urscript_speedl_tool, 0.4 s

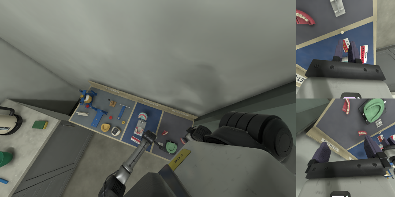R 289 739 7, 0 100 0, -76 0 -65, 94. L 28 888 -32, 11 99 -13, -76 0 -65, 17. Base. Camera 961, 0 94 35, 100 0 0

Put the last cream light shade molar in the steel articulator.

speedl(in_tool([0.000, 0.000, 0.000, 0.00, 0.00, 0.00]), a=5) # right
rq_move(0) # right
speedl(in_tool([0.047, -0.008, 0.080, -0.20, 0.01, 1.12]), a=5) # left
rq_move(208) # left
set_base([0.000, 0.000, 0.000])
